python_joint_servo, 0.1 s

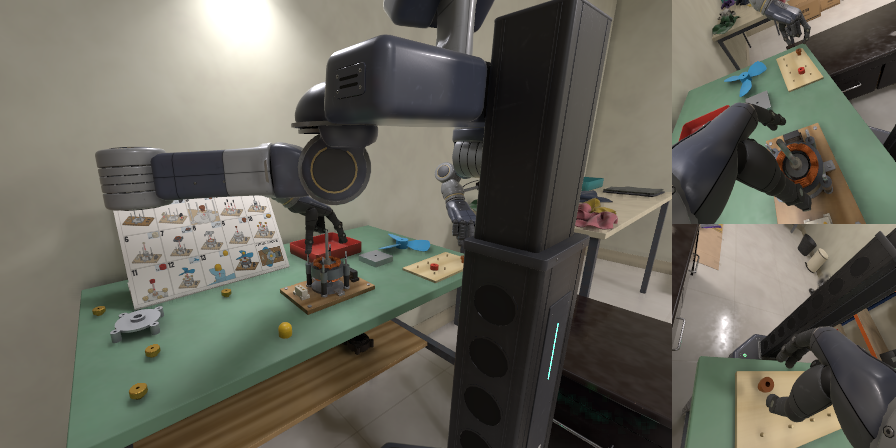R joints 94 96 -112 110 114 -96 -139, 192 -369 67, -3 2 -100, -86 50 3, 45, tips 15 17 124, 24 77 126, 7 77 126, -10 41 66, -22 39 59. L joints 51 88 -94 110 121 -61 -30, 320 65 132, -31 -4 -95, -8 100 -2, 96, tips 15 10 124, 24 -102 125, 6 -104 126, -10 -42 59, -22 -40 53. Torso joints 527. Base. Camera -312 503 388, 78 -58 -26, -60 -80 -2
right.servo_j([1.648, 1.673, -1.955, 1.919, 1.998, -1.679, -2.429])
right.gripper.move(0.045)
right.move_thumb(0.015, 0.017, 0.124)
right.move_index(0.024, 0.077, 0.126)
right.move_middle(0.007, 0.077, 0.126)
right.move_ring(-0.010, 0.041, 0.066)
right.move_little(-0.022, 0.039, 0.059)
left.servo_j([0.894, 1.529, -1.640, 1.928, 2.104, -1.068, -0.526])
left.gripper.move(0.096)
left.move_thumb(0.015, 0.010, 0.124)
left.move_index(0.024, -0.102, 0.125)
left.move_middle(0.006, -0.104, 0.126)
left.move_ring(-0.010, -0.042, 0.059)
left.move_little(-0.022, -0.040, 0.053)
torso.move(0.527)
base.move(0.000, 0.000, 0.000)

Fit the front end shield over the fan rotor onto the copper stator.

right.servo_j([1.645, 1.677, -1.961, 1.919, 2.000, -1.673, -2.430])
right.move_thumb(0.015, 0.018, 0.124)
right.move_middle(0.007, 0.076, 0.126)
right.move_little(-0.021, 0.039, 0.059)
left.servo_j([0.933, 1.602, -1.518, 1.914, 2.207, -1.183, -0.536])
left.move_thumb(0.015, 0.012, 0.124)
left.move_index(0.024, -0.106, 0.125)
left.move_middle(0.006, -0.106, 0.126)
left.move_ring(-0.010, -0.041, 0.063)
left.move_little(-0.022, -0.039, 0.056)
torso.move(0.528)
